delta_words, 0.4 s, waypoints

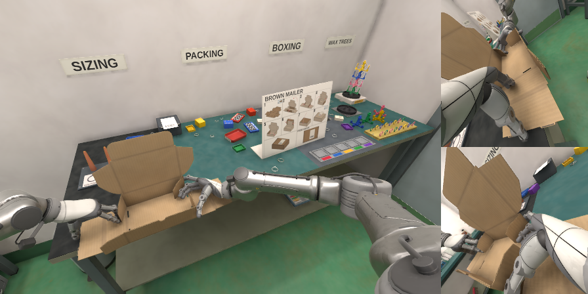R -133 593 470, -82 25 -51, -50 9 86, 104, tips 6 -39 114, 25 143 111, 7 87 135, -7 84 131. L -403 604 362, -3 100 9, -82 3 -57, 104, tips 9 10 133, 25 -112 135, 6 -113 135, -11 -44 72. Base. Head -23 37. Camera 1447, 0 60 80, 100 0 0

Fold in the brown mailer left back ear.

R left 1 down 10 near 1 tipnear 1 tipright 1t500500500i500499500m499500500r493513501 L right 56 down 3 away 30 tipaway 7 ccw 4 tipleft 5 close 1t500500500i500500500m500500500r500500500 B500500500
